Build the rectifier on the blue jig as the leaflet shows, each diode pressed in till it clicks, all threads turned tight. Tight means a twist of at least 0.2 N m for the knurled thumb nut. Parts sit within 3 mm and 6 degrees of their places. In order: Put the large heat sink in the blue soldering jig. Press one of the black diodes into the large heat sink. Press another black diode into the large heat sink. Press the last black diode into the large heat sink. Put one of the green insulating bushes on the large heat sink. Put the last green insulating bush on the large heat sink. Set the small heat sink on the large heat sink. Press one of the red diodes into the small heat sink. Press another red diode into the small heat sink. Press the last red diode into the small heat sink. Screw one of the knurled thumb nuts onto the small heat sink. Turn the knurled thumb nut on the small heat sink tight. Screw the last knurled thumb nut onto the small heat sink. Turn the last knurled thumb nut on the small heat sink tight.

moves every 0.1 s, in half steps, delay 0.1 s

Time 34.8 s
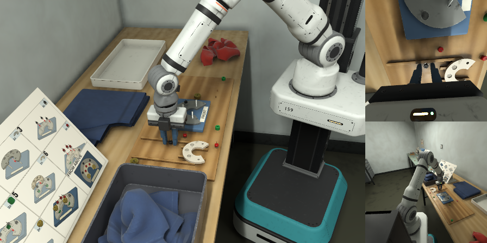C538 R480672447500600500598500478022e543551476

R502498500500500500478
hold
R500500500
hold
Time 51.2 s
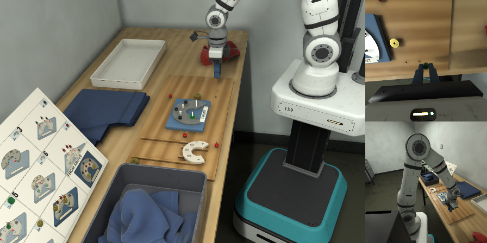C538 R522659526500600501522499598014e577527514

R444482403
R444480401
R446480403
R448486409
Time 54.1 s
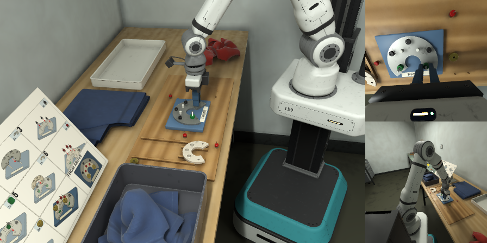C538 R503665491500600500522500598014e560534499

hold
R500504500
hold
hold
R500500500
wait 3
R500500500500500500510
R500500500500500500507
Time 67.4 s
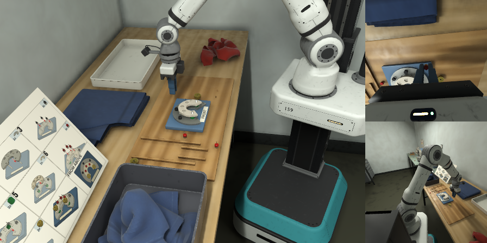C538 R483659501500600501522499598011e552539504

R532490422
R521506448
R509520475
R503522492
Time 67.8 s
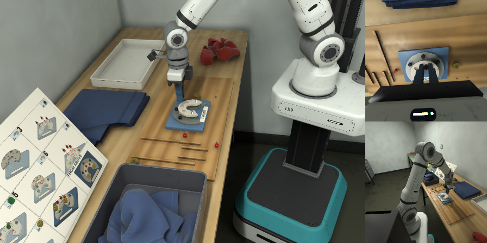C538 R489657486500600501522499598011e557536497

R500516498
hold
hold
hold
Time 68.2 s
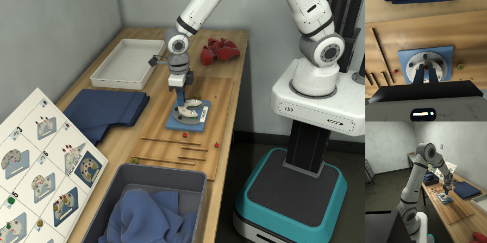C538 R490660485500600500522500598011e555537497

hold
R500502500
R500506500
R500510500
R500510500
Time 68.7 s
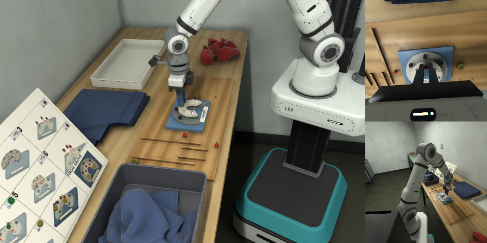C538 R490661485500600500522500598011e555537497

R500510500
R500514500
R500518500
R500522500
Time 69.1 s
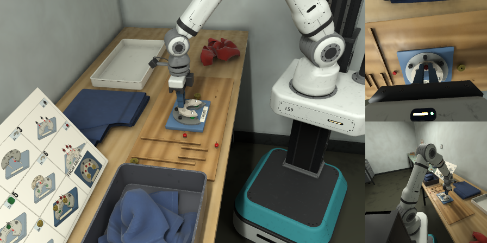C538 R490662485500600500522500598011e554538496

R500522500
R500520500
R500510500
R500504500
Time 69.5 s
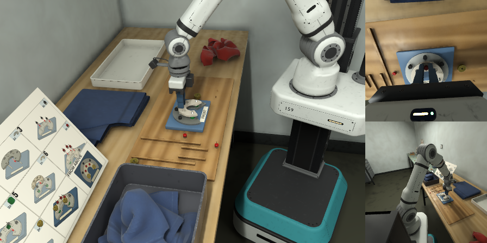C538 R490662485500600500522500598011e554538496

R500502500
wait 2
R500502500500500500510
R500502500500500500507
hold
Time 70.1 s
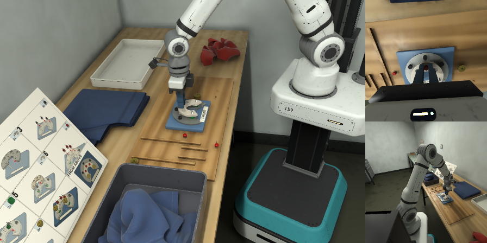C538 R490662485500600500522500598011e554538496

hold
hold
hold
R502484498
R504458496
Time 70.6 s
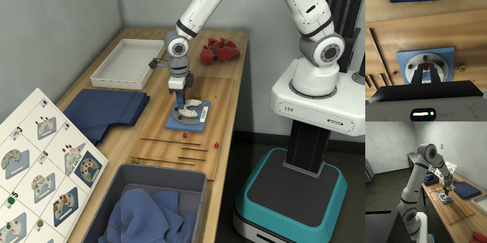C538 R490663485500600500522500598018e554538496

R516446478500500500504
R535454450
R551474424
R558496414
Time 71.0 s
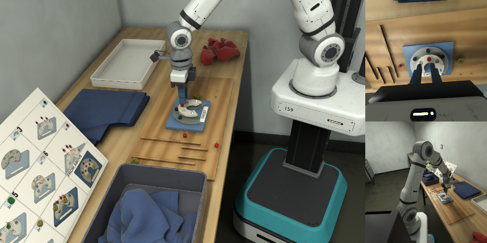C538 R493654480500600500522500598022e561534495

R559510412
R561514411
R561514409
R561516411
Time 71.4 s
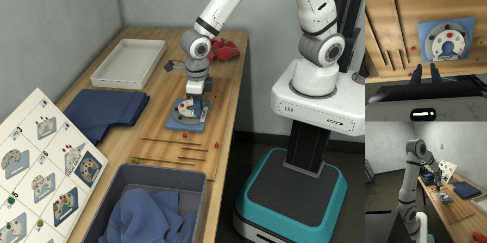C538 R506654462500600501522499598022e568532488

R554524418
R541534427
R523540449
R504540476
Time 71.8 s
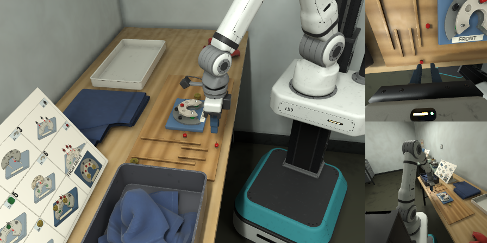C538 R517659445500600501522499598022e570533480

R494528497
R494514503
hold
hold
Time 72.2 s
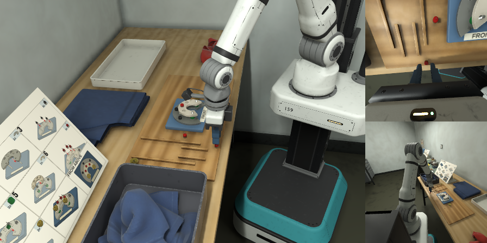C538 R517665442500600500522500598022e566536476

hold
R500516500
R502530502
R502532502
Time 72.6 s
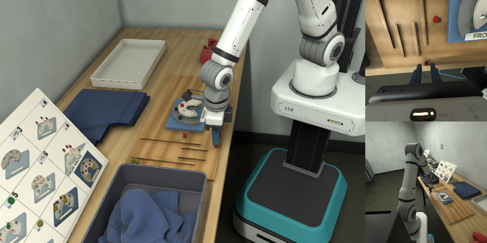C538 R517667442500600500522500598022e565536476

R502522502
R500512500
R500504500
hold
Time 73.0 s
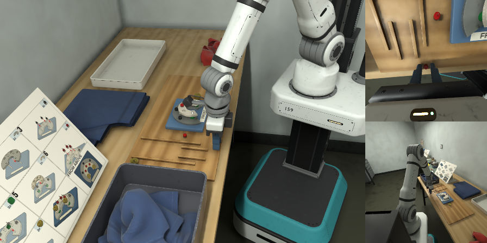C538 R517672442500600500522500598022e562539474

R502498500500500502478
R500500500
R500500500500500500500
hold
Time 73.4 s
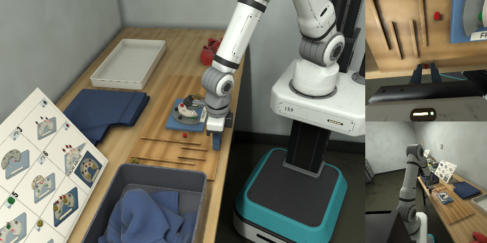C538 R517672442499600500522500598018e563539474

hold
hold
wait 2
R497474506500502500500
R489450515500506500500
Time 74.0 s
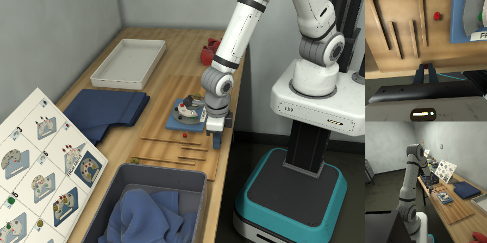C538 R517672442500600500522500598011e563539474

R472442541500516500500
R454454565500528500500
R444466580500536500500
R440474585502536500500
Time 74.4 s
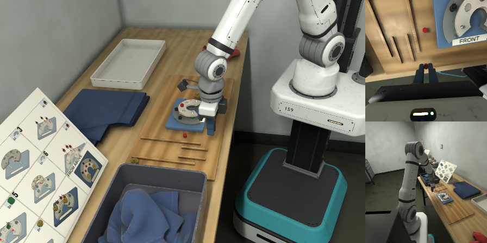C538 R512662450500600500533500594011e566534482

R440478585502536500500
R440480585502536500500
R444486580500534502500
R451496569500530502500
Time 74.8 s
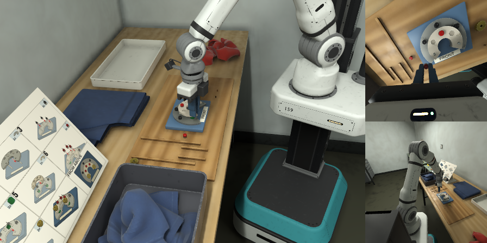C538 R499657467500600500556500583011e563534490

R468512545502518500500
R484522524
R495522507
R498514502500500502500
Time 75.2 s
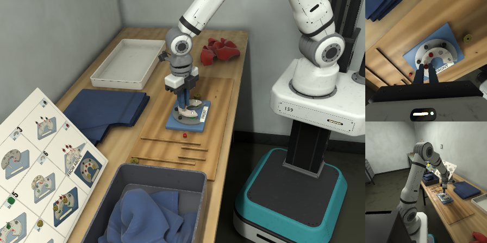C538 R492658478501600500568499574011e558536494

hold
hold
R500500500
hold
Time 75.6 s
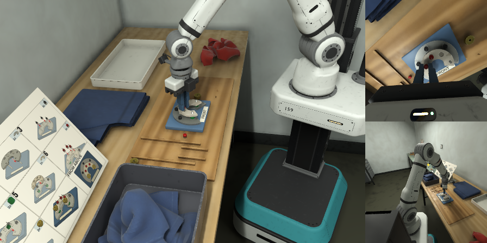C538 R492660478500600501568500574011e557537494

hold
R500502500
R500506500
R500510500
R500510500
R500510500
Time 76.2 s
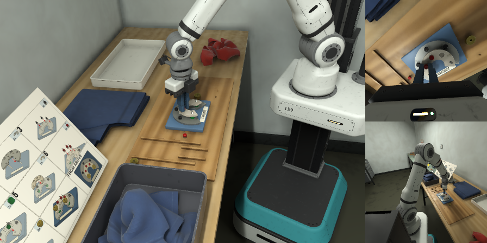C538 R492661478500600501568500574011e556537493

R500512500
R500518500
R500522500
hold
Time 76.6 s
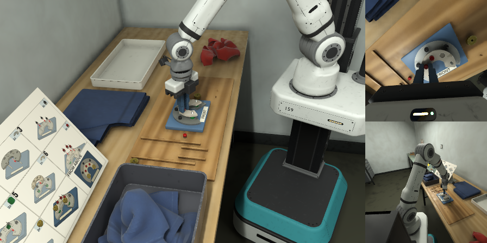C538 R492662478499600501568500574011e555538493

hold
R500512500
R500504500
R500502500
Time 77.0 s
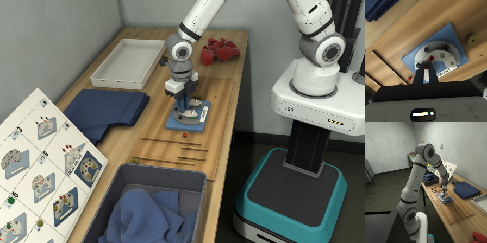C538 R492662478499600501568500574011e555538493

hold
hold
R500502500500500498510
R500502500500500498507
hold
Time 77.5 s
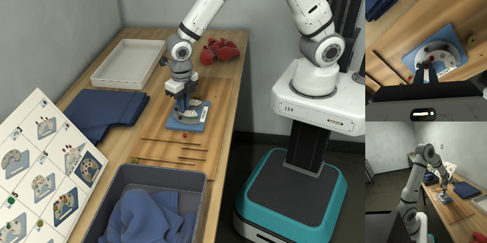C538 R492662478500600501568500574014e555538493

hold
R502486498
R500462496
R500450478500520502504
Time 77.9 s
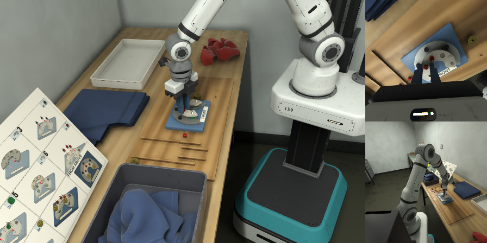C538 R492662478501600501568499574018e555538493

R501460448500554502500
R500484422500578500500
R499508410500588500500
R500528418500584500500
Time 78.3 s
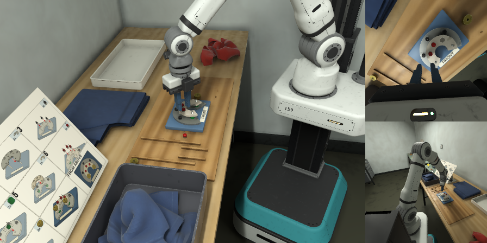C538 R492654468500600500588500548022e559536490

R501544436500574500500
R500548464500552500500
R501540490498526500500
R502526504
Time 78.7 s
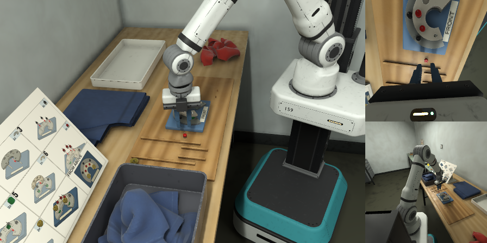C538 R492662455501600501600499499022e554541482

hold
hold
R500500500
hold
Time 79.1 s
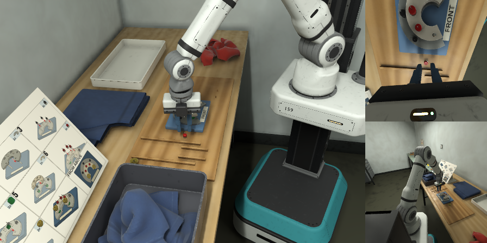C538 R492665455501600500600499495022e553542482

R500508502
R500524502
R502532502
R502528502
R500516500
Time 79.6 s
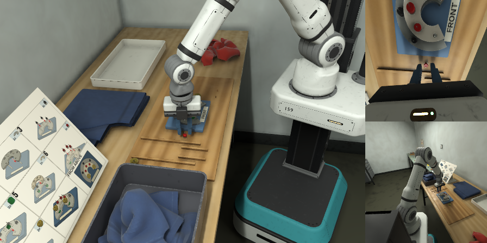C538 R492669455501600500600499495022e551544481

hold
R500502500
R500500500500500500478
hold
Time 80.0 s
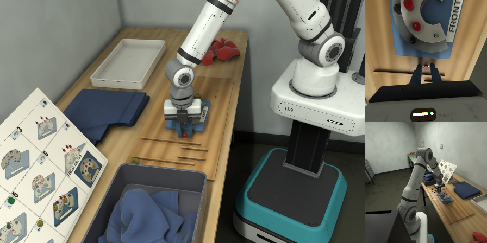C538 R492672455501600500600499495022e549545481

R500498500
hold
hold
hold
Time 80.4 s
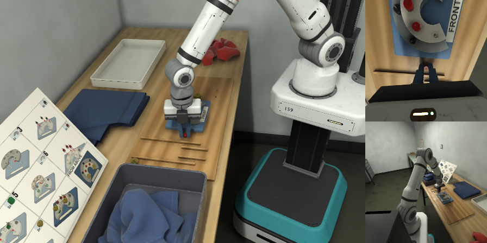C538 R492672455501600500600499495011e549545481

hold
hold
R500474502
R501446506
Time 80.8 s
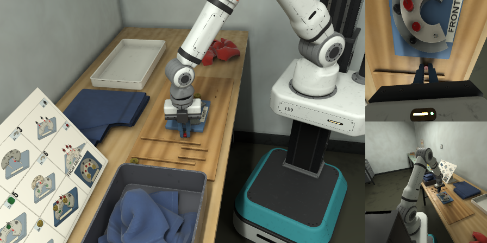C538 R492672455501600500600499495011e550545481

R501428528
R503430554
R504444580
R506460594
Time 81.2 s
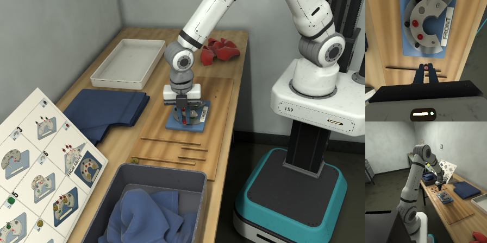C538 R492659461500600500600500495011e557538486

R506474600
R506482600
R507500588
R505522568
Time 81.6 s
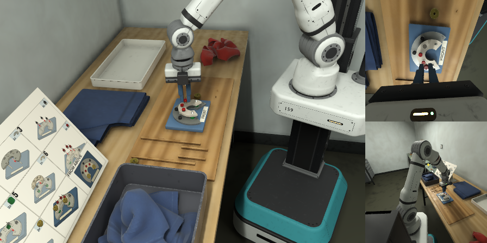C538 R493652481500600499600500495011e562533496

R502536538
R501536514
R500524502
R500514500
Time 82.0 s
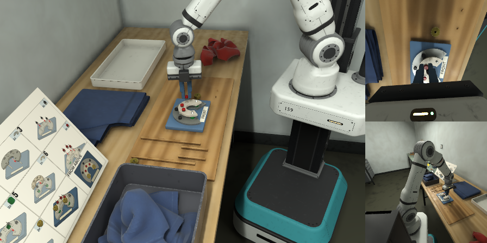C538 R494658491501600500600499495011e559535500

R500506500
hold
hold
R500504498
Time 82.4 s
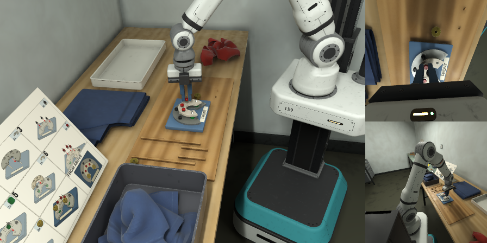C538 R494660491501600500600499495011e558535499

R500506498
R500508498
R500508500
R500512500
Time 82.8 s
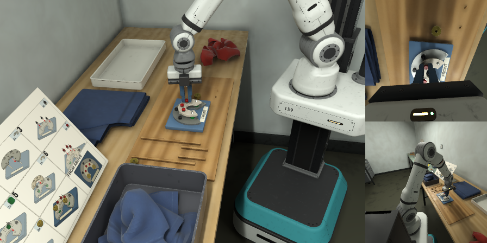C538 R494661490501600500600499495011e558536499

R498514500
R498518500
R500522500
hold
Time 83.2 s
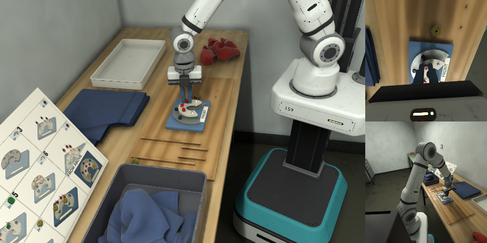C538 R494662490500600500600500495011e557536499

hold
R498510500
R498504500
R500502500
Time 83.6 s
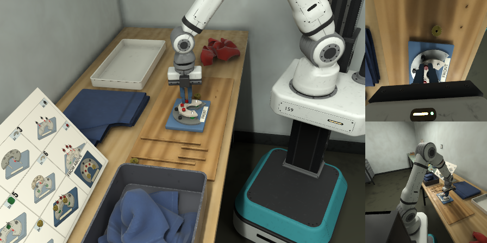C538 R494662490501600500600499495011e557536499

R500502500
hold
hold
R500502500500500500510
R500502500500500500507
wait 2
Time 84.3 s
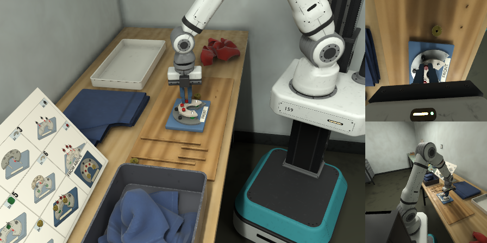C538 R494662490500600500600500495012e557536499

hold
hold
R500482498
R498454496
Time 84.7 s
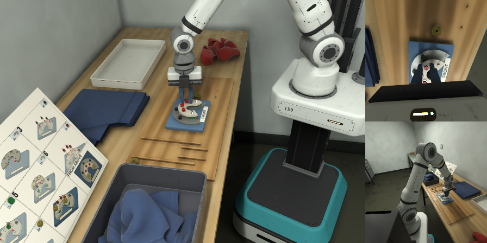C538 R494663490500600500600500495018e557536499

R488438483500480500517
R472446459500442500500
R457468438500410500500
R450492427500398500500
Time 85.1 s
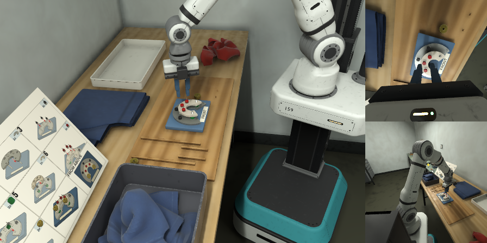C538 R490651484500600500598500522025e561534498

R450506425500396500500
R450512425500396498500
R450510425500396498500
R450510425498394500500
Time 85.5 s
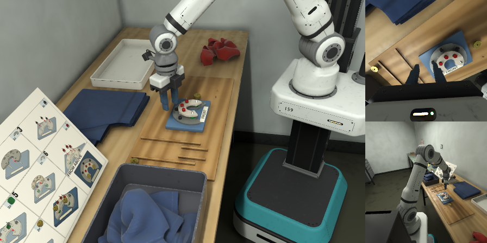C538 R480652469500600501556499583035e554539491

R450510425498394500500
R450512425498396500500
R450512425500396500500
R450510425500394500500
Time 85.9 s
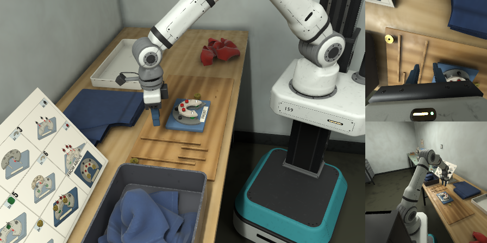C538 R469655453500600500484500599035e545548483

R450510425498394500500
R450514425498396500500
R452520426498398500500
R457530430500404500500
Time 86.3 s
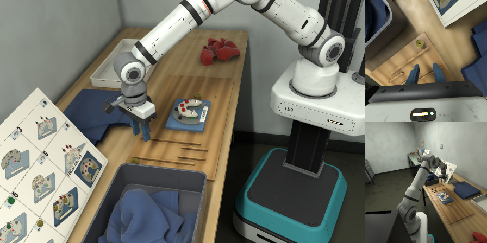C538 R459657437500600500420500560035e537559474

R468536443500426500500
R482538464500464500500
R492528483
R497514494498500502500
